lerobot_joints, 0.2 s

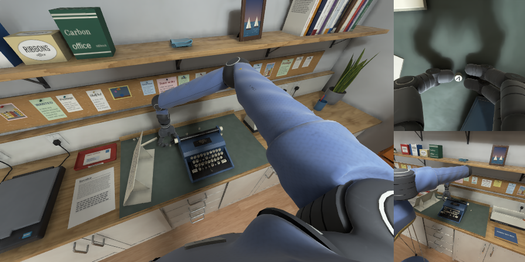R joints 89 19 -117 83 -64 3 -127, 813 -66 26, -3 -1 -100, 22 -98 0, 19, tips 0 -21 159, 15 20 160, -15 20 160. Torso joints 802. Base. Head -20 45. Camera 135 -33 820, 66 -24 -71, -34 -94 0
{"j1.pos": 89.2, "j2.pos": 18.6, "j3.pos": -117.2, "j4.pos": 83.2, "j5.pos": -63.5, "j6.pos": 3.3, "j7.pos": -127.2, "grip.pos": 12, "thumb_x.pos": 0.0, "thumb_y.pos": -21.5, "thumb_z.pos": 158.5, "index_x.pos": 15.2, "index_y.pos": 19.6, "index_z.pos": 159.8, "middle_x.pos": -15.2, "middle_y.pos": 19.7, "middle_z.pos": 159.9, "t1.pos": 801.8, "forward.pos": 0.0, "left.pos": 0.0, "turn_left.pos": 0.0, "pan.pos": -19.9, "tilt.pos": 45.0}

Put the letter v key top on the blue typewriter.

{"j1.pos": 88.6, "j2.pos": 19.7, "j3.pos": -116.0, "j4.pos": 84.3, "j5.pos": -63.3, "j6.pos": 1.2, "j7.pos": -121.2, "grip.pos": 12, "thumb_x.pos": 0.0, "thumb_y.pos": -21.7, "thumb_z.pos": 158.6, "index_x.pos": 15.2, "index_y.pos": 19.5, "index_z.pos": 160.1, "middle_x.pos": -15.2, "middle_y.pos": 19.8, "middle_z.pos": 159.8, "t1.pos": 801.8, "forward.pos": 0.0, "left.pos": 0.0, "turn_left.pos": 0.0, "pan.pos": -19.9, "tilt.pos": 44.9}
